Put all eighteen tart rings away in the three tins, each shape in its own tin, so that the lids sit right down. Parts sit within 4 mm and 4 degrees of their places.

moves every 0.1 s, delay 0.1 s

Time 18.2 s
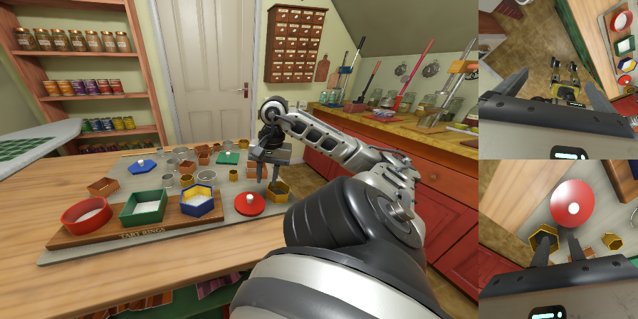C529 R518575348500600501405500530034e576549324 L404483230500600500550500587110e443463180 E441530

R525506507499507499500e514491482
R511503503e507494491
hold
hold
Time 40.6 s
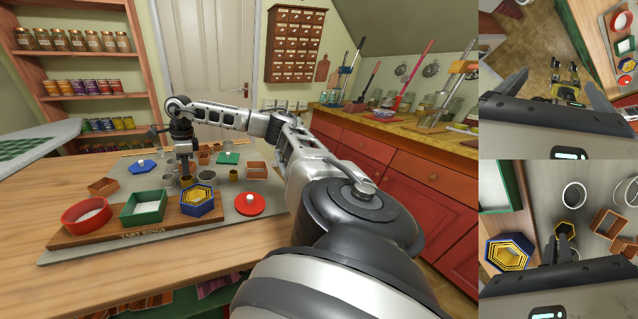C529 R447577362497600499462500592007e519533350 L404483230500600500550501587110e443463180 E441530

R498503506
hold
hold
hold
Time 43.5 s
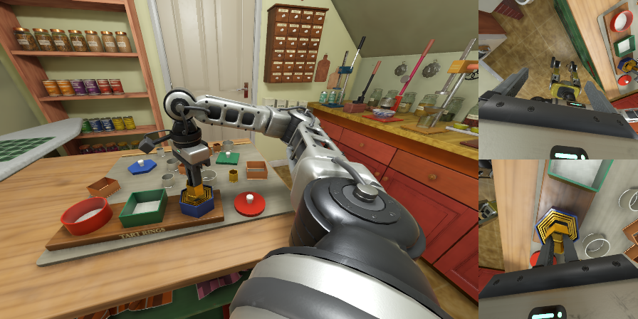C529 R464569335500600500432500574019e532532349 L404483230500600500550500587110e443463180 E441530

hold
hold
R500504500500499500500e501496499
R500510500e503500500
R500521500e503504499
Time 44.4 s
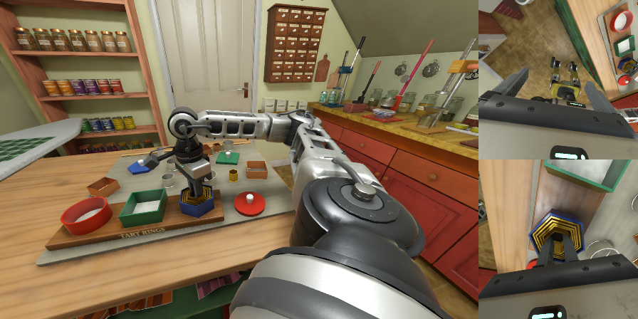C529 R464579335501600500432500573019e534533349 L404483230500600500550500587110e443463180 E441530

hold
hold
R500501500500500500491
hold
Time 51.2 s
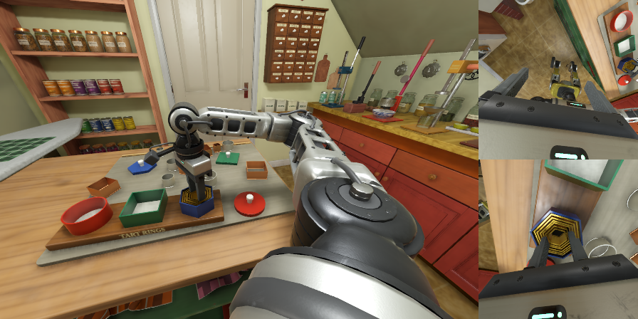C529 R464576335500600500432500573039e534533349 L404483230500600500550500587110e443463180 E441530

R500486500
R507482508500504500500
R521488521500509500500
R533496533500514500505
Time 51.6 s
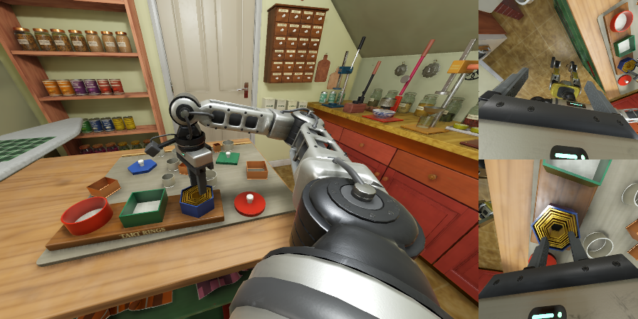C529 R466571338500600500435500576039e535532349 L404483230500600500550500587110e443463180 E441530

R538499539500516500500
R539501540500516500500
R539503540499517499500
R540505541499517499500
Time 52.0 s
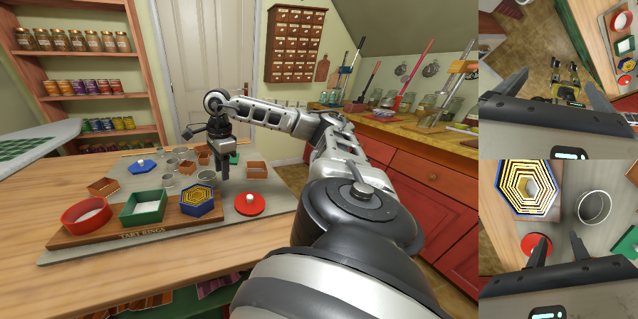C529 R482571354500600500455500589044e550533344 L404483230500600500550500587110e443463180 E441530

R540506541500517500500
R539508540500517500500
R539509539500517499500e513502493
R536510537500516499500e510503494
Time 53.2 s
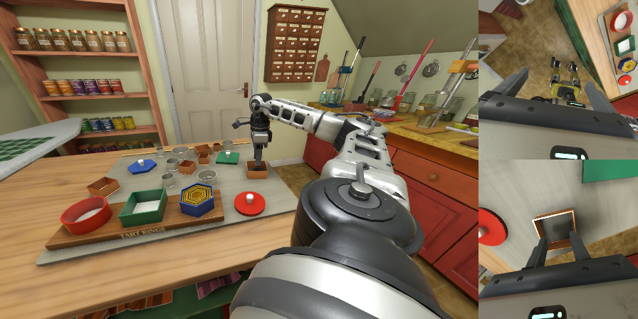C529 R511579385500600499497501600044e564533337 L404483230500600500550500587110e443463180 E441530

R500524500
R500517500
R500508499500500500513
R499503499
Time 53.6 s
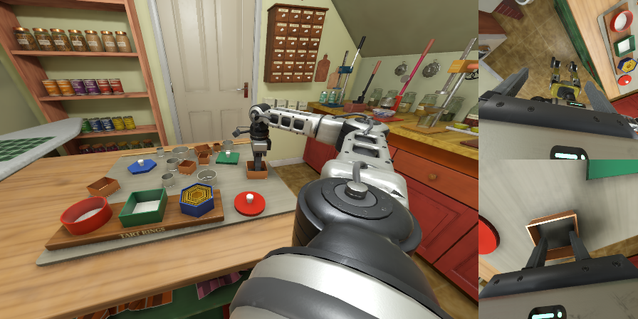C529 R511586385500600498498502600044e564533337 L404483230500600500550500587110e443463180 E441530

hold
hold
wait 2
R500477501
R498457499
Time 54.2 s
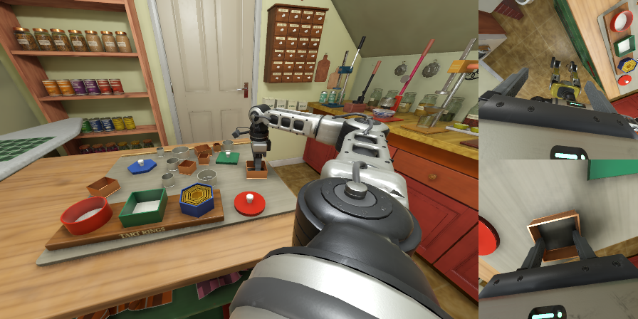C529 R511585384500600498498502600055e564533337 L404483230500600500550500587110e443463180 E441530

R487464491500499500500
R474482482
R463490475500498499500
R456491470500496500500
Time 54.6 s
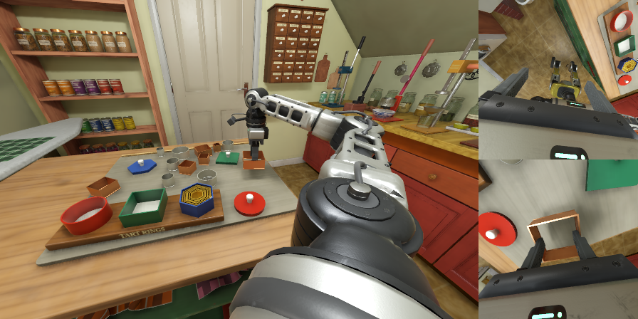C529 R505573381500600499497501600055e561533338 L404483230500600500550500587110e443463180 E441530

R454491468500496500500
R454492468499497500500
R453492469499497500500e469497513
R453493469500496500500e466495512
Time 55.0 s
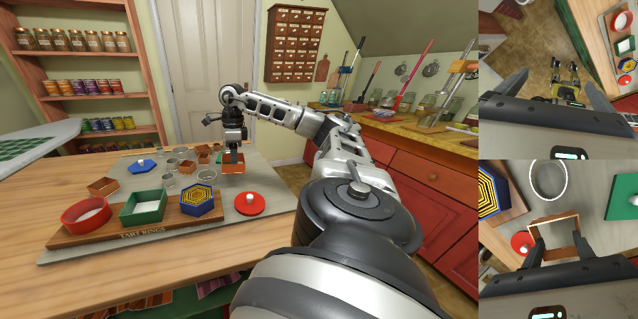C529 R486569367501600499492501600055e551533344 L404483230500600500550500587110e443463180 E441530

R454494468500496500500e463495511
R454496468500497500500e460497510
R454496468500497501500e457497508
R453497468499497501500e456494505
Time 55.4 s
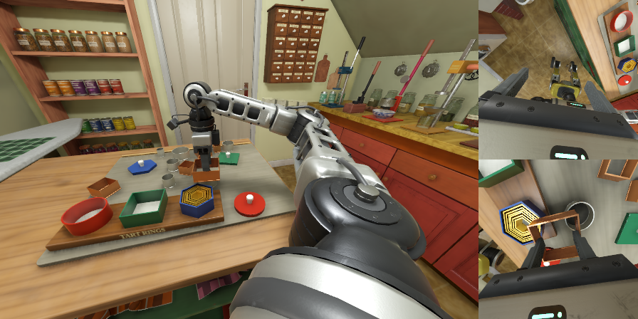C529 R464566351501600499486501599055e530531349 L404483230500600500550500587110e443463180 E441530

R453498468499497500500e453493502
R453498468500496500500e450495499
R453499468500496501500
R455500470500497501500
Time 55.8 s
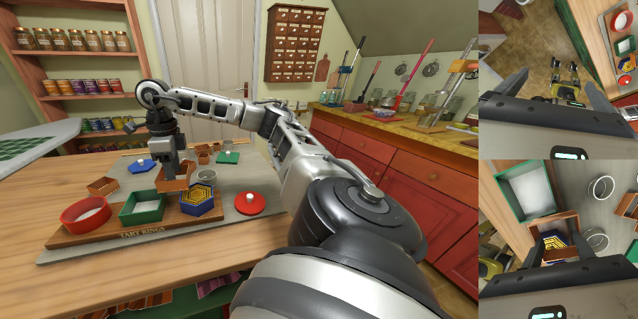C529 R446565338501600499482502598055e514528349 L404483230500600499550501587110e443463180 E441530

R466501476500498500500
R477502484500498500500
R489507493
R497511498
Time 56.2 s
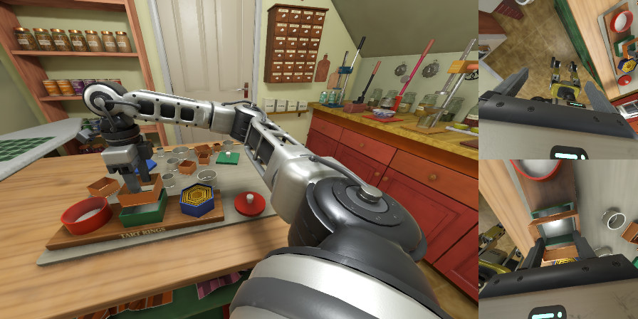C529 R431566328501600499478502598055e498528346 L404483230500600500550500587110e443463180 E441530

R500509500
hold
hold
hold
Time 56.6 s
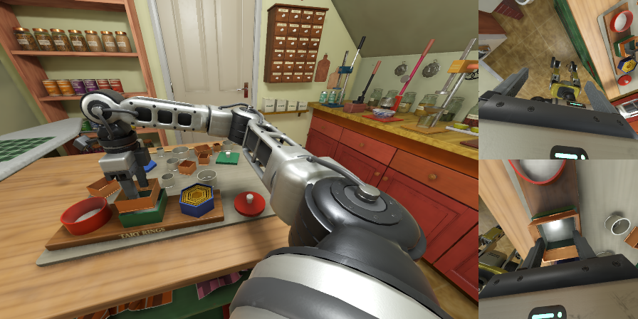C529 R430569327501600498478502597055e498529346 L404483230500600500550500587110e443463180 E441530

hold
R502502500
R503506500500501501500
R502520501
R501532501
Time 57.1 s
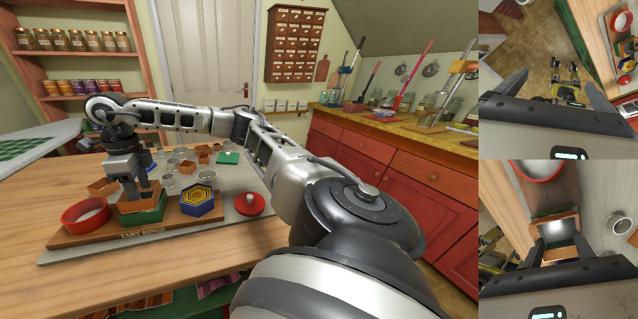C529 R431573327500600499478501598055e499531347 L404483230500600500550500587110e443463180 E441530

R500527500
R500514500
R500505500
hold
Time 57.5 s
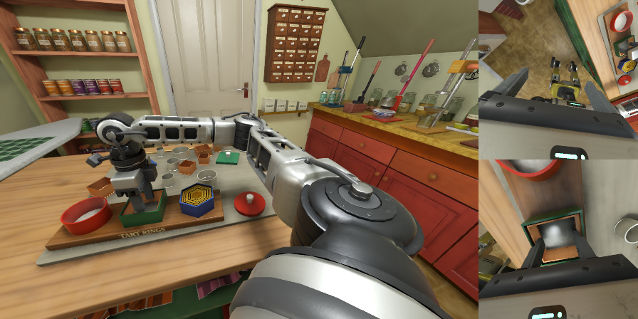C529 R431581327500600498478502598055e500534347 L404483230500600500550500587110e443463180 E441530

hold
R500500500500500500490
hold
hold
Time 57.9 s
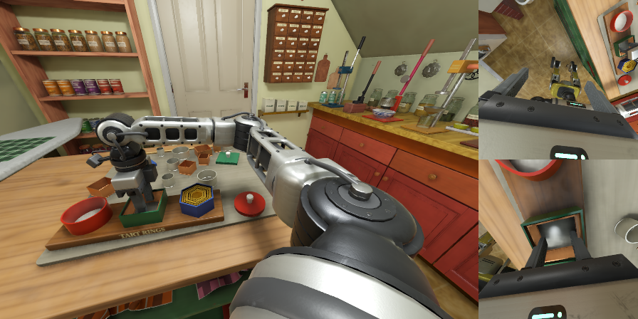C529 R431581327500600498478501598045e500534347 L404483230500600500550500587110e443463180 E441530

hold
R500497500
R500481500
R500467500
R500474499
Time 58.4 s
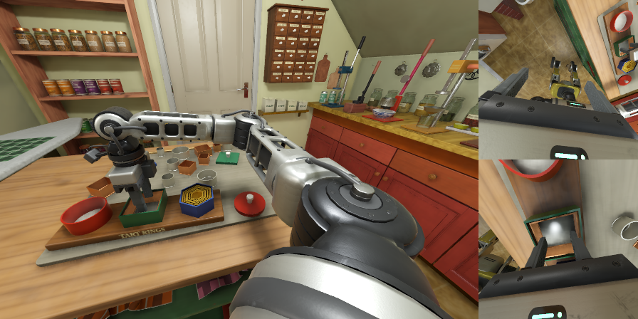C529 R431575327500600498478501598045e500533347 L404483230500600500550500587110e443463180 E441530

hold
hold
hold
R499500500
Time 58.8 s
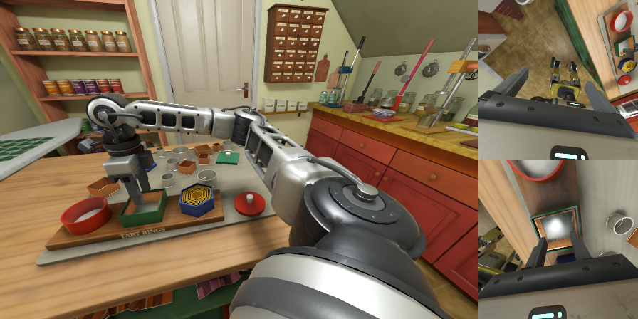C529 R431571327500600498478501598045e499531347 L404483230500600500550500587110e443463180 E441530

B500500507
B500500520
B500500536
B500500549
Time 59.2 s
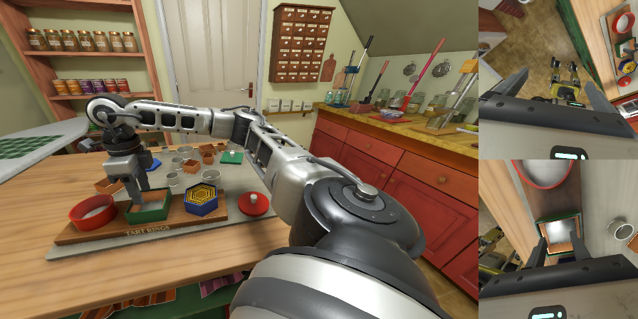C529 R431571327500600498478502598045e499531346 L404483230500600499550501587110e443463180 E441530

R499500499 L500500498 B500500559
B500500566
L500500499 B500500571
B500500573
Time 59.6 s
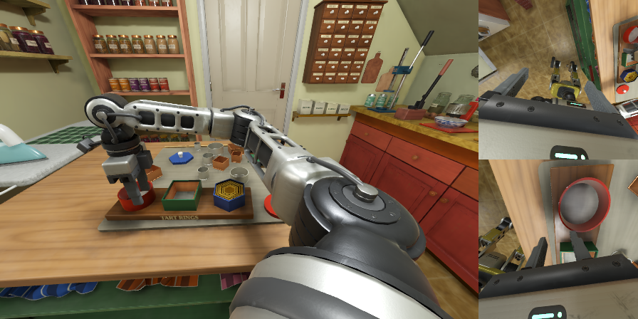C529 R430571327500600498478502598045e502531347 L404483229500600500550500587110e442463181 E441530

B500500572
L500500500 B500500567
B500500559
B500500549
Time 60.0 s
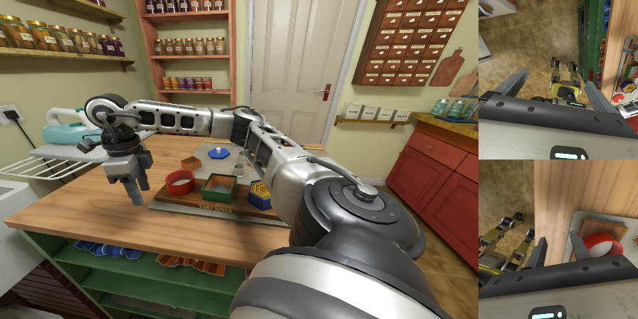C529 R431571327500600498478501598045e502531347 L404483229500600500550500587110e442463181 E441530

B500500537
L500500501 B500500523
R501500501
L501500502
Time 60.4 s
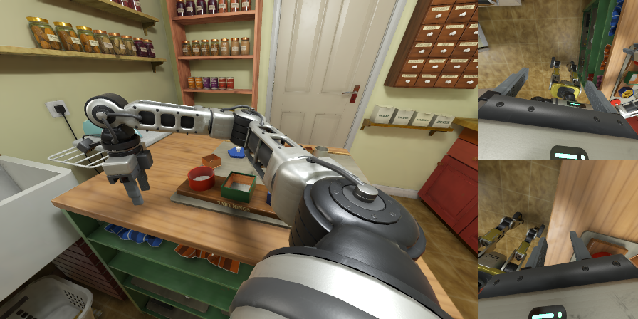C529 R431571327500600499478501598045e499531347 L404483229500600500550500587110e443463180 E441530

R501500501
hold
hold
hold
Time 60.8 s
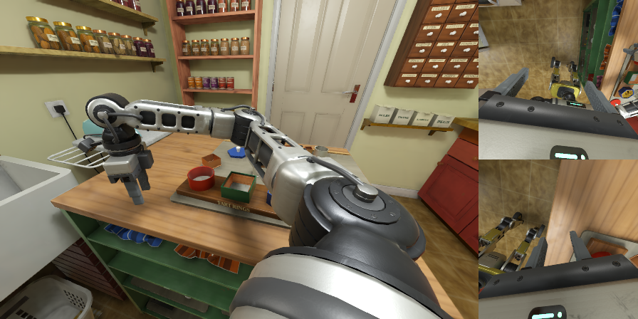C529 R431571327500600498478501598045e499531347 L404483230500600500550500587110e443463180 E441530

hold
R512499512501505500494
R524499524502510500500
R534498533503514501500
R539499538504516501500
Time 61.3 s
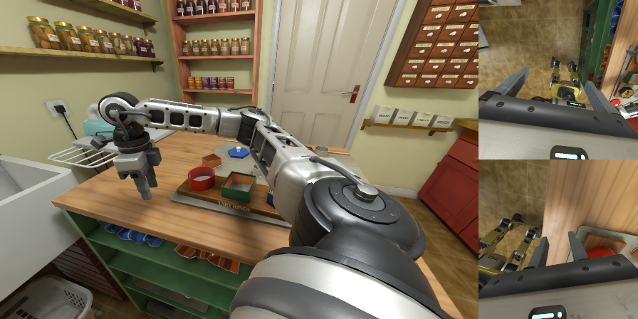C529 R436571332500600500485500599039e505531348 L404483230500600500550500587110e443463180 E441530

R540499540504517501500
R540499539504517501500
R541500539504517502500
R541500540503517502500
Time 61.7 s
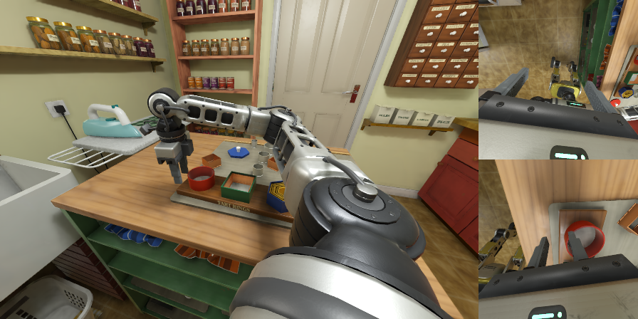C529 R452570349498600506510494599039e524532350 L404483230500600500550500587110e443463180 E441530

R540500540503516502500
R540501540504516502500
R540501539504517503500
R540501539503517503500
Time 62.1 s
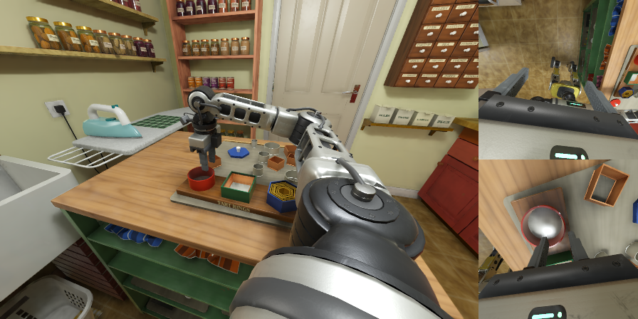C529 R470570367497599512535490593039e541533348 L404483230500600500550500587110e443463180 E441530

R540502540503516503500
R541503540503516503500
R541503540504517504500
R540503539504517504500
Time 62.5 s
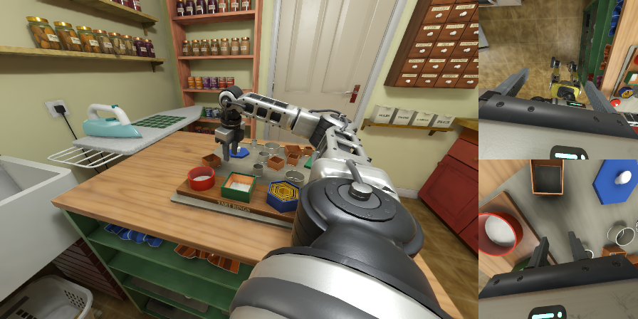C529 R487571384495598517557489581039e552533343 L404483230500600500550500587110e443463180 E441530

R540503539503516504500
R540504540503516504500
R540504540503516504500
R540504539504516505500
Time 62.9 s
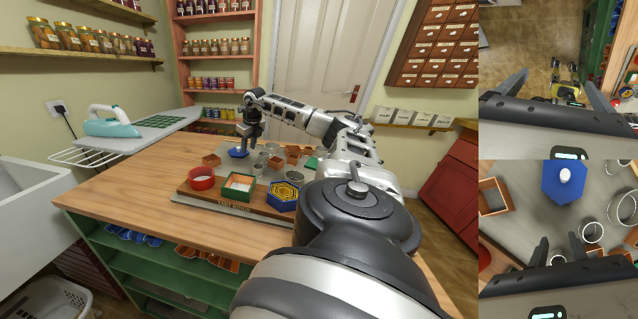C529 R507573404494597523578490561039e559533340 L404483230500600500550500587110e443463180 E441530

R540505539504516505500
R540506539503516505500
R539506539503516506500
R537505538503515506500
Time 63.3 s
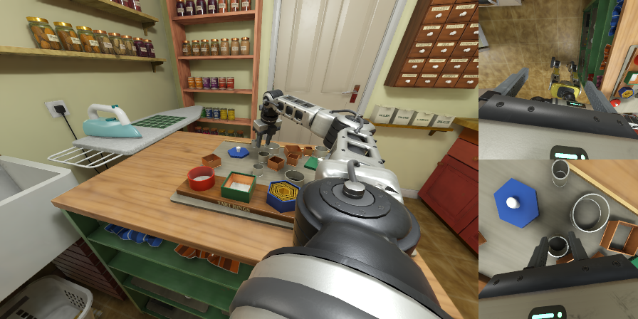C529 R522575419493596528590494543039e558533340 L404483230500600500550500587110e443463180 E441530

R529504530502512504500
R519503521502508503500
R509502511501504501500
hold
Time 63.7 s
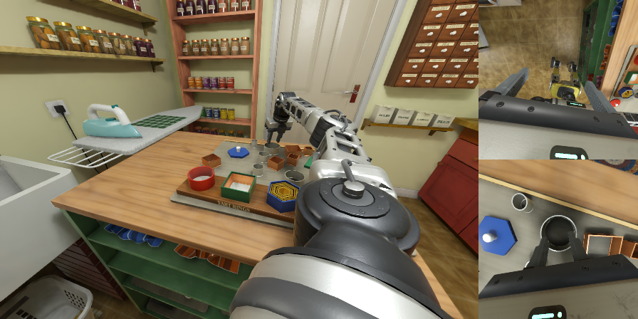C529 R535577432491594532597500526039e551533344 L404483230500600500550500587110e443463180 E441530

hold
R499499500501500500500
hold
hold
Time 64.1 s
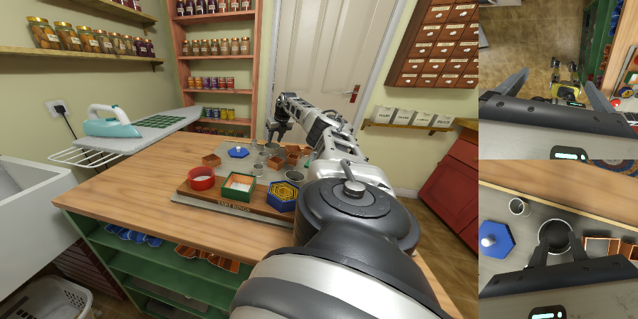C529 R536577434492594533597500525039e550533344 L404483230500600500550500587110e443463180 E441530

R497506501
R495512501
R495516502
R498517502
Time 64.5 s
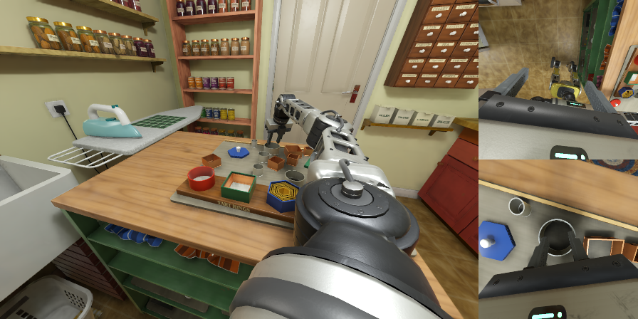C529 R534580434492594533597500525039e549534345 L404483230500600500550500587110e443463180 E441530

R500515502
R500510501500500500515
R499505501
hold
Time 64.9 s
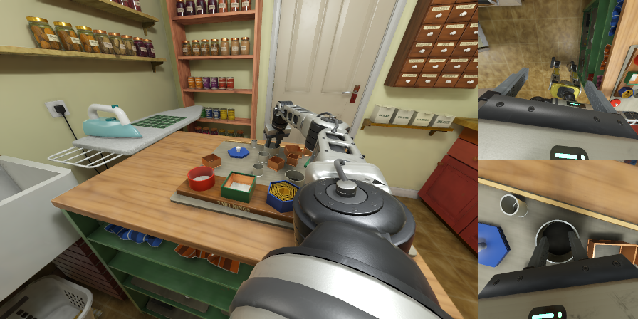C529 R534585435492594533597500525045e549535345 L404483230500600500550500587110e443463180 E441530

hold
hold
hold
R500478500
R498458498
